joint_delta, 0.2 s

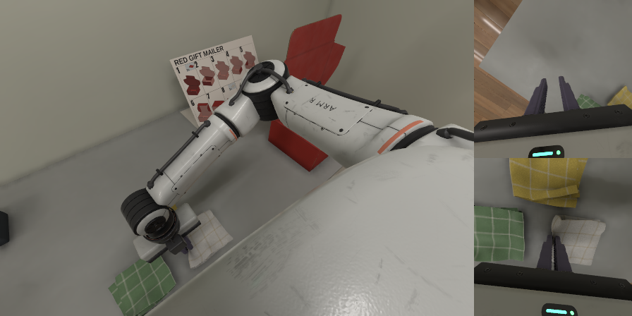R joints 83 10 -114 104 76 -72 95, 337 -19 15, 1 -7 -100, 6 -100 7, 6. L joints 86 83 -94 130 80 -81 -79, 347 341 143, 9 0 -100, 80 -60 7, 28. Torso joints 395. Base. Head -36 50. Camera 132 -45 580, 52 -38 -77, -59 -81 0

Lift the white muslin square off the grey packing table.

R501505499503499501498495 B500500500
